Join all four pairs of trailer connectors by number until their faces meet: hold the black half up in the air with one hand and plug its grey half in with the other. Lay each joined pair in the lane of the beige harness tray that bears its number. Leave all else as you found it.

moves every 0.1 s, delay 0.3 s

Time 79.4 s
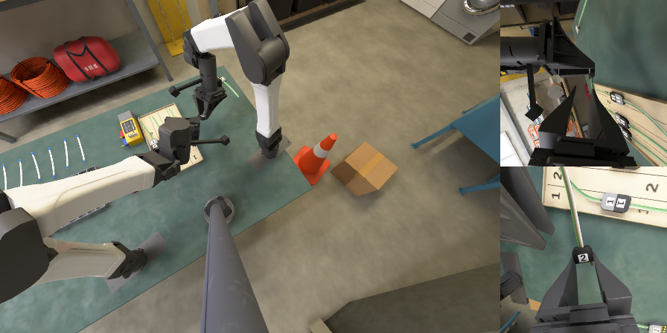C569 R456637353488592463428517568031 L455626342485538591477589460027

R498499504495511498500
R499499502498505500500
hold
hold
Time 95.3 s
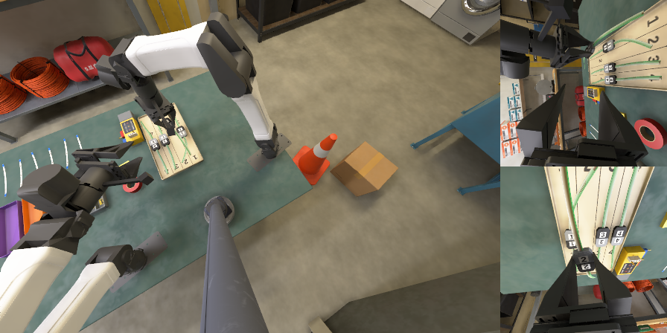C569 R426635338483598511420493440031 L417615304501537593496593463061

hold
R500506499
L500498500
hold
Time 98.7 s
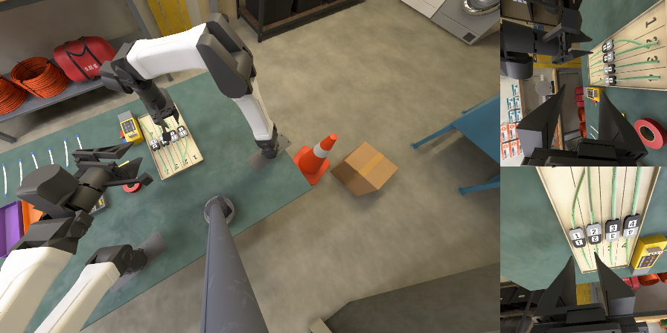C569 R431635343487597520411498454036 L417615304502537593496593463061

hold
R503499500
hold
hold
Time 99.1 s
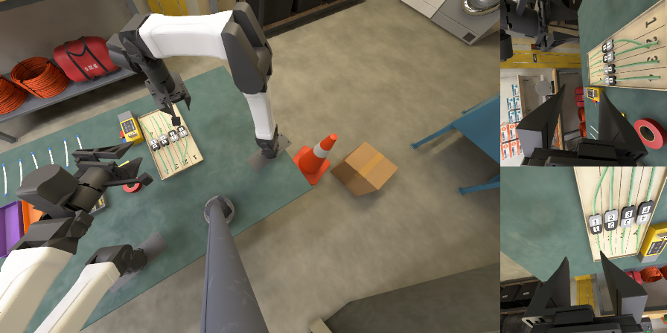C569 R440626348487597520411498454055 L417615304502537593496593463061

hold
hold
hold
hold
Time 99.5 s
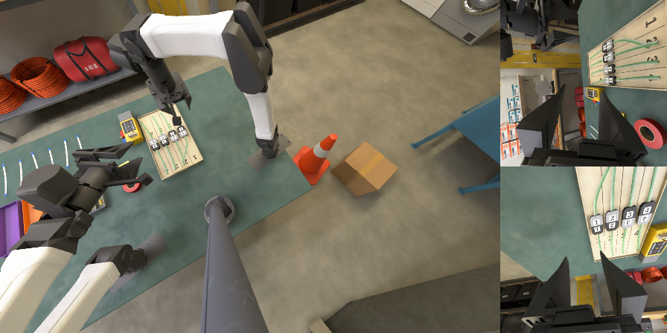C569 R440627348488597520411498454055 L417615304502537593496593463061

hold
hold
hold
hold
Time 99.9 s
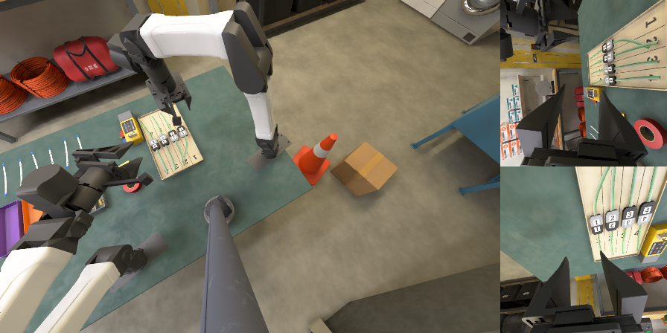C569 R440627348488597520411498454055 L417615304502537593496593463061

done
